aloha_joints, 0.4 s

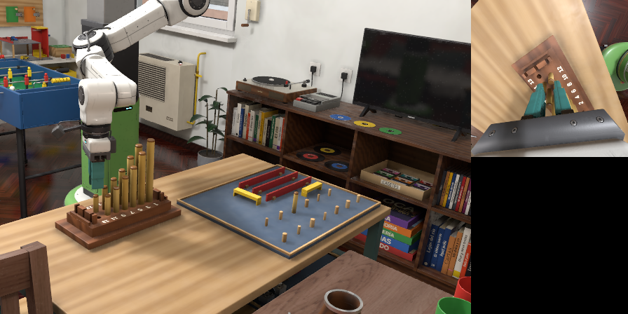R joints 102 65 -94 84 65 -83 -84, 581 -522 130, 1 -1 -100, -93 38 -1, 21. Torso joints 542. Base. Camera 1621 -1225 658, -61 72 -33, 74 66 8
[1.789, 1.137, -1.643, 1.470, 1.139, -1.453, -1.465, 0.22, 0.542, 0.000, 0.000, 0.000]

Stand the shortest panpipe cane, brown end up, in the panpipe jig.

[1.725, 1.207, -1.604, 1.639, 1.204, -1.557, -1.390, 0.34, 0.542, 0.000, 0.000, 0.000]
